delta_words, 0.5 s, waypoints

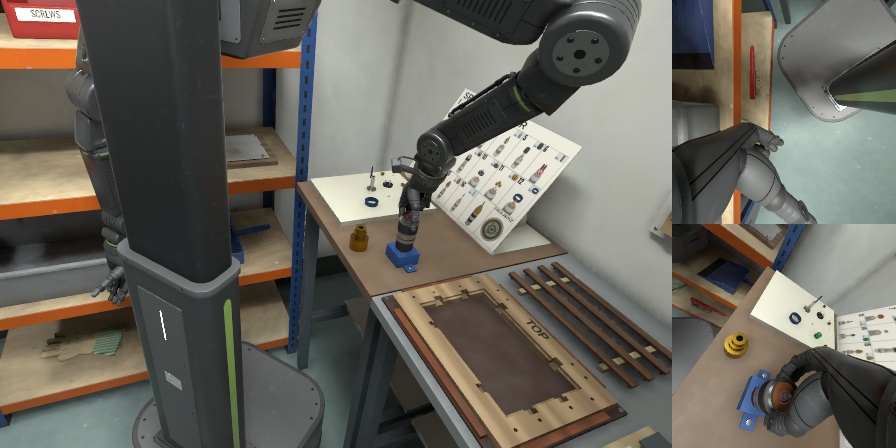R 200 475 752, 1 95 -30, -6 30 95, 38, tips 11 14 104, 21 64 105, 5 64 105, -8 35 48, -18 35 43. L -479 750 744, -36 58 -73, -12 -81 -58, 81, tips 13 10 103, 18 -89 104, 3 -90 105, -11 -90 102, -24 -88 86. Base. Camera 1375, 5 55 83, 100 -9 0

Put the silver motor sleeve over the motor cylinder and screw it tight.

R right 1 down 1 cw 74 tipright 1 close 15t504513498i499494499m500494498r499501499l500500500 L right 0t500500500i500500500m500500500l500500500 B500500500
